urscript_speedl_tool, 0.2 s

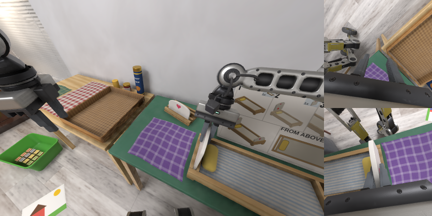R 146 319 207, -18 92 -35, -89 0 46, 10. L -312 240 218, 0 100 0, -14 0 99, 45. Base. Camera 481, 0 66 75, 100 0 0

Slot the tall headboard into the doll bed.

speedl(in_tool([-0.009, 0.000, 0.021, 0.00, 0.00, 0.00]), a=5) # right
rq_move(255) # right
speedl(in_tool([0.000, 0.000, 0.000, 0.00, 0.00, 0.00]), a=5) # left
rq_move(152) # left
set_base([0.000, 0.000, 0.00])
